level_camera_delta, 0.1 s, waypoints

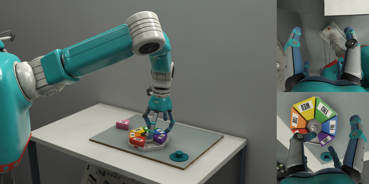R 56 549 1271, -8 100 4, 93 9 -36, 48, tips 0 -31 123, 83 0 118, 0 31 123, -83 0 118. L -530 339 1356, 0 100 0, 100 1 10, 126, tips 0 73 123, 73 0 123, 0 -73 123, -73 0 123. Base. Camera 621, -1 31 95, 100 3 0

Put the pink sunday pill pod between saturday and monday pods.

R488493515501453500500t500500500i512500492m500500500r488500492 L500500501500501500500 B500500500
